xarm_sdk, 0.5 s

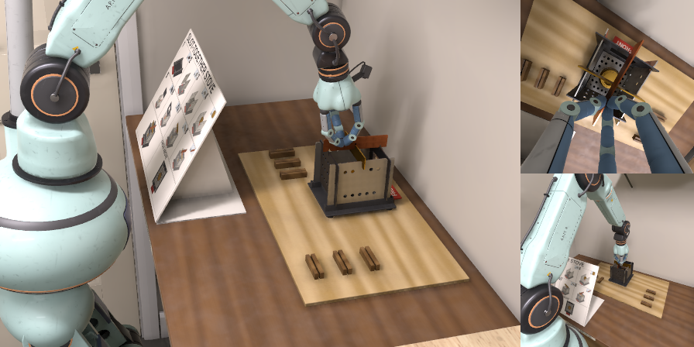R 531 -64 980, 20 2 -98, -10 -99 -4, 0, tips 0 -9 147, 6 3 146, -5 3 146. Base. Camera -74 -1288 1697, 28 81 -51, 95 -32 1
arm.set_servo_cartesian([531.3, -64.0, 979.7, -177.8, -11.2, -6.2])
arm.set_gripper_position(0)
arm.move_thumb(0.0, -9.4, 146.7)
arm.move_index(5.7, 3.4, 145.8)
arm.move_middle(-5.2, 3.5, 146.0)
base.move(0.0, 0.0, 0.0)

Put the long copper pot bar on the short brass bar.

arm.set_servo_cartesian([531.2, -63.9, 963.9, -177.8, -11.2, -6.2])
arm.set_gripper_position(19)
arm.move_thumb(0.0, 4.1, 139.4)
arm.move_index(-9.8, -6.2, 134.5)
arm.move_middle(11.4, -6.2, 134.6)
